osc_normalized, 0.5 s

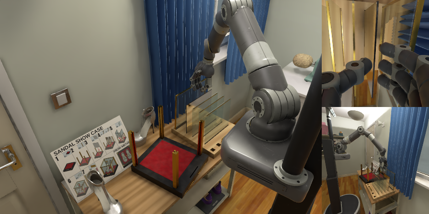R 577 -390 1045, 18 5 -98, 98 -10 18, 10, tips 0 -18 176, 30 16 178, 0 15 178, -30 15 178. Base. Camera -90 733 1814, 54 -61 -57, -77 -64 -4

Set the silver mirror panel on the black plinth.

[-0.011, -0.095, -0.135, -0.087, -0.014, -0.015, 0.87, 0.000, 0.000, 0.000, 0.000, 0.000, 0.000, 0.000, 0.000, 0.000, 0.000, 0.000, 0.000, 0.000, 0.000, 0.000]
